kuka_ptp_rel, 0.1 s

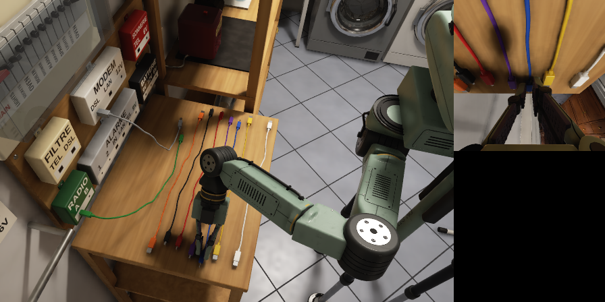R joints -82 103 96 116 -70 -99 -124, 623 322 27, -1 57 -82, -100 -1 0, 11. Torso joints 599. Base. Camera 540 638 873, 9 -60 -79, -97 -22 6

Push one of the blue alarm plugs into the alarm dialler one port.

PTP_REL {A1 0.03, A2 0.23, A3 -0.51, A4 0.08, A5 -0.43, A6 -0.36, A7 0.04}
GRIP(0.0)
